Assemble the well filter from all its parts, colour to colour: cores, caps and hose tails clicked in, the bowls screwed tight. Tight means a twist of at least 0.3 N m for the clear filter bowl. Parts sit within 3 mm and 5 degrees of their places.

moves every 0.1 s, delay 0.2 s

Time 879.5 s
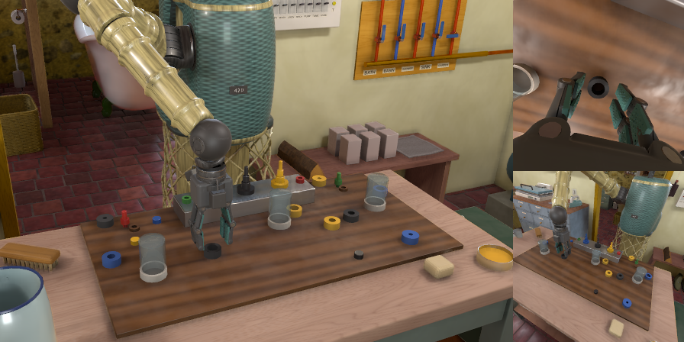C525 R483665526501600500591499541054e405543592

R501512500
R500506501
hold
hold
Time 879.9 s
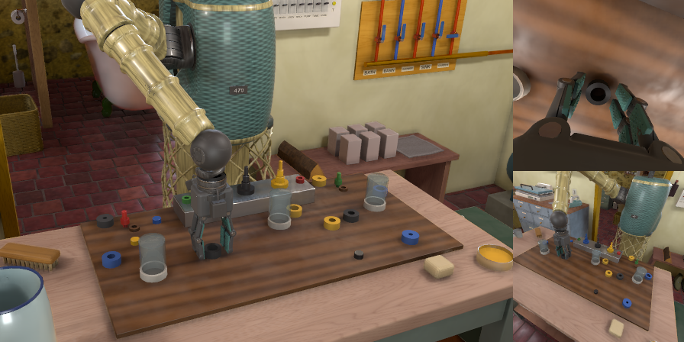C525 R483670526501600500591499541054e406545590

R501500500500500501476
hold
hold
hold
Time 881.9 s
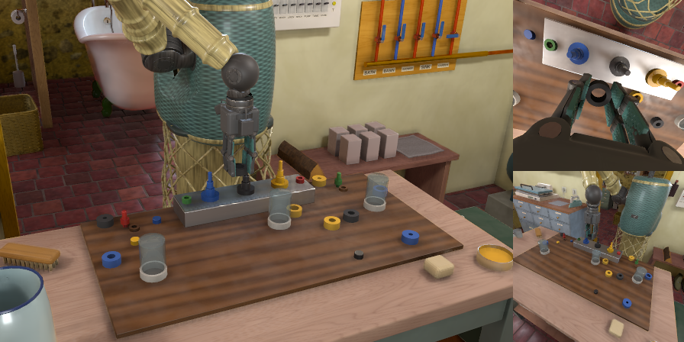C525 R498636576500600499591500541035e405513613

R507507518
R504514509e505504495
R501510503
hold
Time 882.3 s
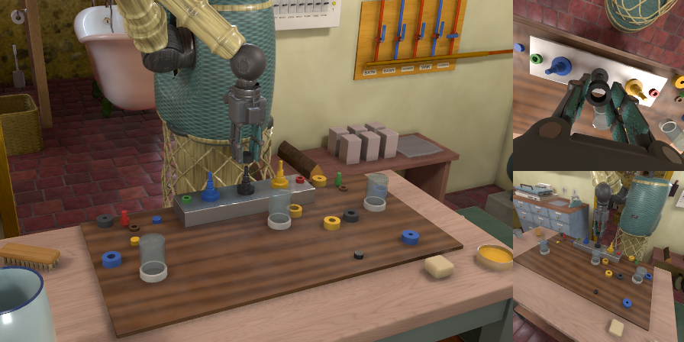C525 R500639583500600499591500541035e408511615

hold
hold
R501501500
R501502499
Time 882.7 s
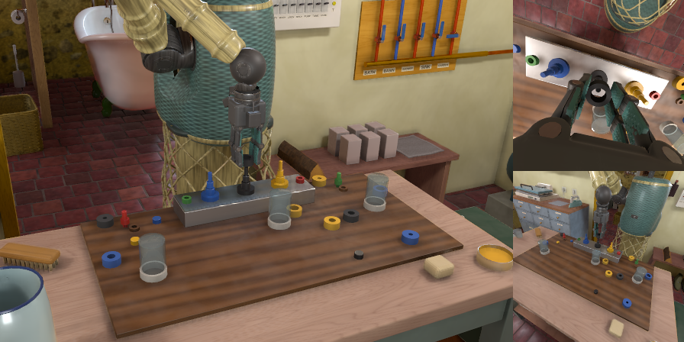C525 R500640583500600500591500541035e408511614

R501503499
R501504500
R501505500
R500505500
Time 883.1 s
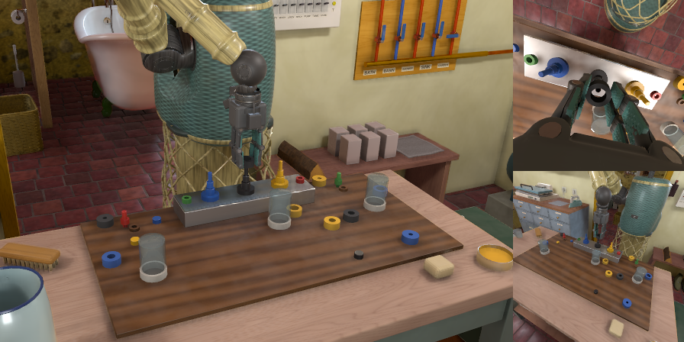C525 R501641583500600500591500541035e409512614

R500505500
R500505501
R500505501
R500506500
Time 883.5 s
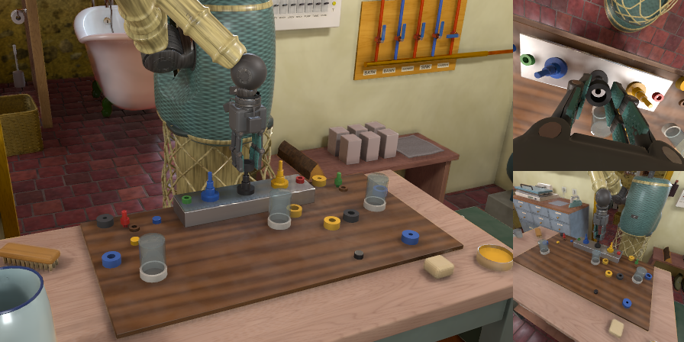C525 R501644583500600500591500541035e410512613

R500506500
R500505500
R501505501
R501505501
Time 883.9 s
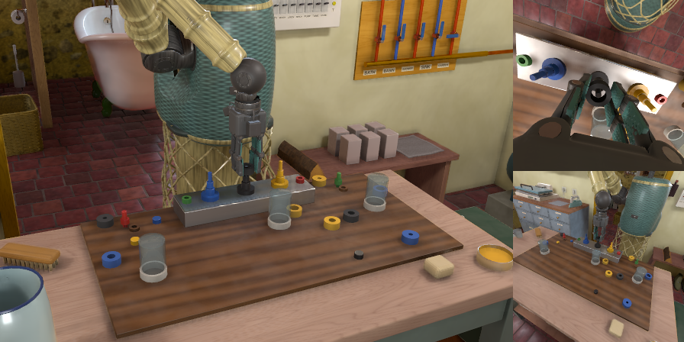C525 R500646583500600500591500541035e411513612

R500505500
R500505500
R500505500e499504496
R500505500
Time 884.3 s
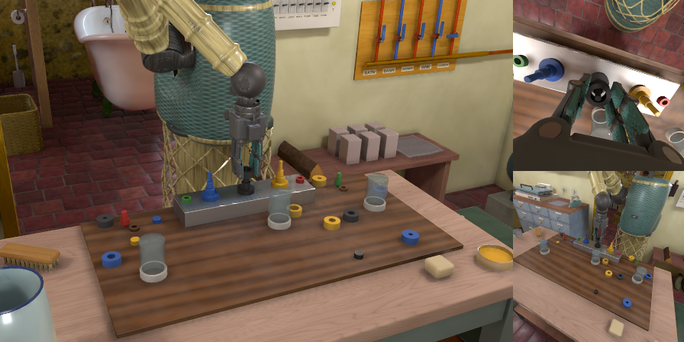C525 R500649583500600500591500541035e413514611

R500506500
R501506501
R501505501
R500505500
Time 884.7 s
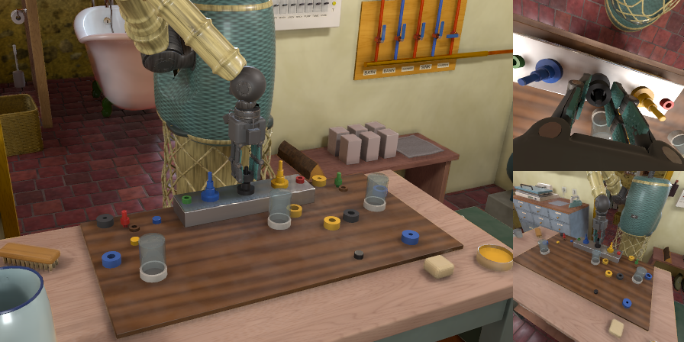C525 R501651583500600500591500541035e413515610

R500506500
R500506500
R500506500
R500505500
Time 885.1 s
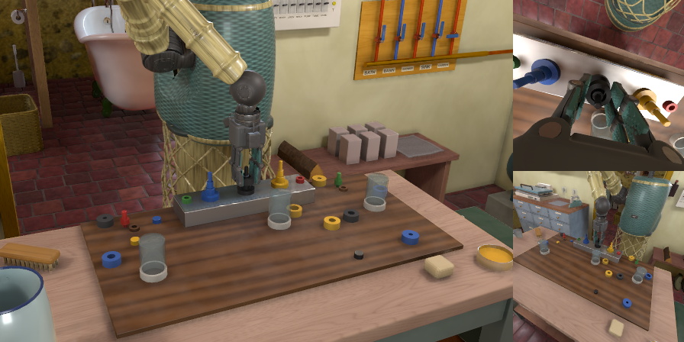C525 R501654583500600500591500541035e415516609

R500505500
R501505500
R501505500
hold
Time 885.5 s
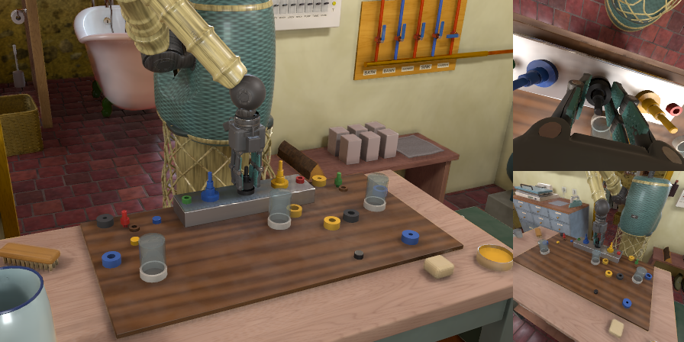C525 R501656583500600500591500541035e416516608

hold
R500502501500500500516
hold
hold
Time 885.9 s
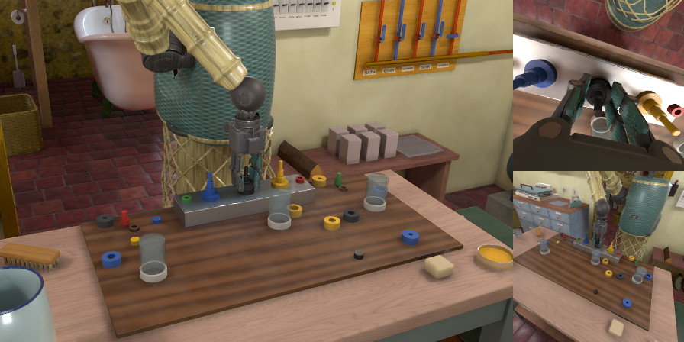C525 R501657583500600500591500541035e416517608

hold
hold
hold
R500487500e491496505
R501473500e485492510
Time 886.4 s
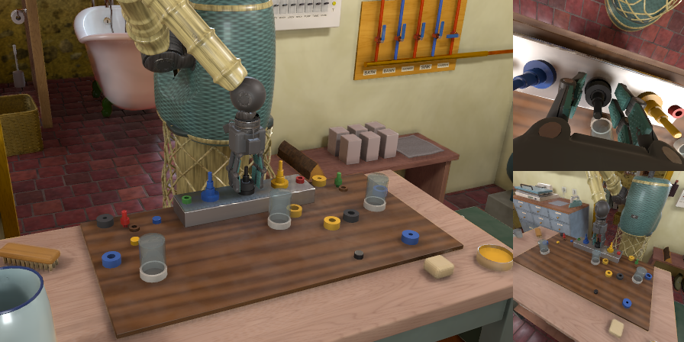C525 R501657583500600500591500541051e417517608

R505460499499499500500e485488514
R511455498500497500500
R524463495500497500500
R535477492500497500503
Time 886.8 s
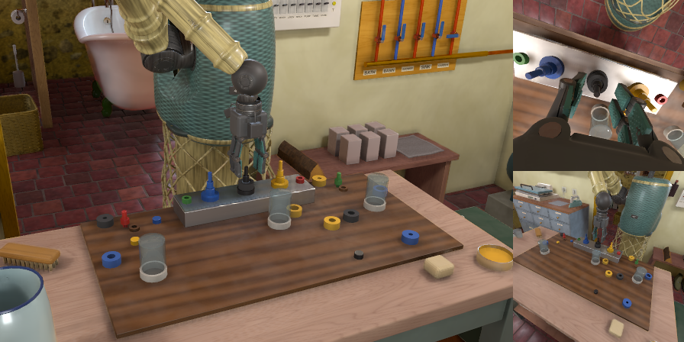C525 R504639583501600499590500544051e410512613

R545494489501497500503e534506487
R550508488500497500500e543514481
R550519488500497500500e547518480
R549524489500497500500e547521481
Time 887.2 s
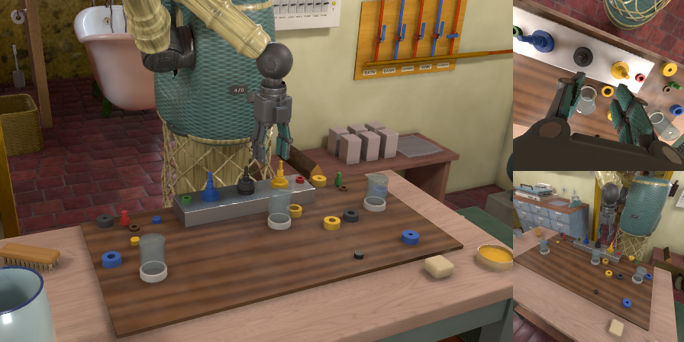C525 R524638579500600499588500548054e425514610

R548527489499497499500e546523482
R547528489499497499500e545525484
R546528489499497499500
R545529489499497499500
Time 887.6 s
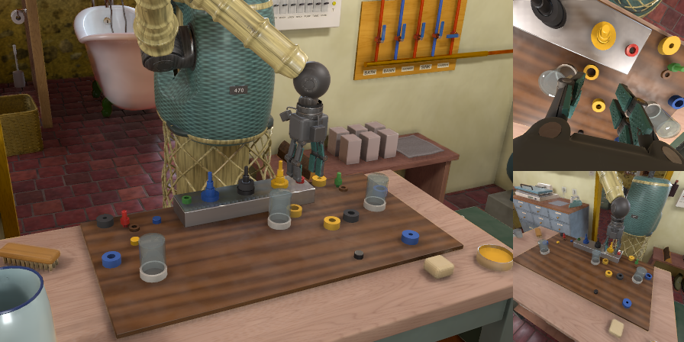C525 R545649575500600500585500552054e446524603

R543527490500497500500
R540525491500497500500e536530490
R532520493499498499500e527524493
R522515495499498499500
